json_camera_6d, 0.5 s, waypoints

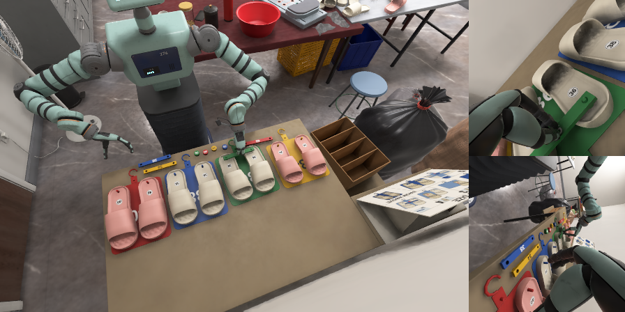R -483 -9 916, 18 87 47, 94 -29 16, 81, tips 12 -13 102, 18 92 103, 4 92 104. L 20 -19 1013, -1 51 86, -31 -82 48, 0, tips 13 -33 105, 17 -45 106, 4 -42 105. Base. Camera 1715, 0 -50 -86
{"right": {"position": [-0.483, -0.009, 0.916], "rotation": [-0.276, -0.411, 0.869, 0.944, -0.286, 0.165], "gripper": 0.081, "thumb": [0.012, -0.013, 0.102], "index": [0.018, 0.092, 0.103], "middle": [0.004, 0.092, 0.104]}, "left": {"position": [0.020, -0.019, 1.013], "rotation": [-0.950, 0.266, -0.165, -0.313, -0.817, 0.485], "gripper": 0.000, "thumb": [0.013, -0.033, 0.105], "index": [0.017, -0.045, 0.106], "middle": [0.004, -0.042, 0.105]}, "base": [0.000, 0.000, 0.000]}

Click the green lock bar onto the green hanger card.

{"right": {"position": [-0.481, -0.007, 0.916], "rotation": [-0.278, -0.414, 0.867, 0.944, -0.285, 0.166], "gripper": 0.081, "thumb": [0.012, -0.013, 0.102], "index": [0.018, 0.091, 0.103], "middle": [0.004, 0.092, 0.104]}, "left": {"position": [0.021, -0.020, 1.012], "rotation": [-0.950, 0.265, -0.164, -0.312, -0.823, 0.475], "gripper": 0.000, "thumb": [0.013, -0.047, 0.100], "index": [0.017, -0.033, 0.102], "middle": [0.004, -0.038, 0.103]}, "base": [0.000, 0.000, 0.000]}
